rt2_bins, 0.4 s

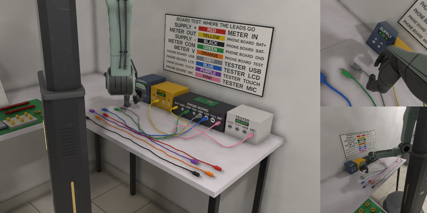R 262 437 31, -2 2 -100, 83 56 0, 18, tips 22 30 129, 23 83 130, 8 52 90, -13 48 80. Base. Camera -195 -1003 643, 36 85 -38, 93 -38 3

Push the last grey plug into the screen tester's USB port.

0 111 147 107 128 125 116 233 128 132 128 129 122 128 128 128 128 128 128 128 128 128 128
